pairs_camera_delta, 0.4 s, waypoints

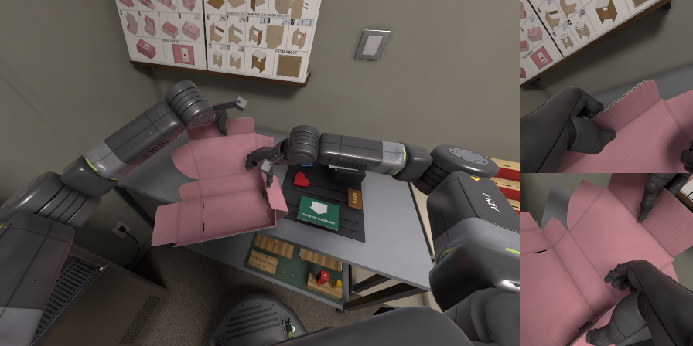R -4 9 584, -12 67 74, -67 -60 43, 79, tips 15 -1 124, 21 94 126, 4 94 125, -12 95 121, -27 94 107. L -116 -139 573, 10 47 88, 7 88 -48, 0, tips 15 -41 124, 22 -53 125, 4 -52 125, -12 -50 121, -27 -49 108. Base. Head -12 44. Camera 1381, 1 -68 -73

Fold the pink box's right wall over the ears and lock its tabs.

R: position x=+80 y=+5 z=+1 rotation rx=-0.6 ry=+8.1 rz=+16.3 grip=+1 thumb thumb_x=+0 thumb_y=+0 thumb_z=+0 index index_x=+0 index_y=+0 index_z=+0 middle middle_x=+0 middle_y=+0 middle_z=+0 ring ring_x=+0 ring_y=+0 ring_z=+0 little little_x=+0 little_y=+2 little_z=+0 | L: position x=+0 y=+0 z=+0 rotation rx=-0.2 ry=+0.0 rz=+0.1 thumb thumb_x=+3 thumb_y=-35 thumb_z=-19 index index_x=-3 index_y=+21 index_z=-11 middle middle_x=+0 middle_y=+10 middle_z=-5 ring ring_x=+0 ring_y=+2 ring_z=-1 little little_x=+0 little_y=+0 little_z=+0 | base forward=+0 left=+0 turn_left=+0.0
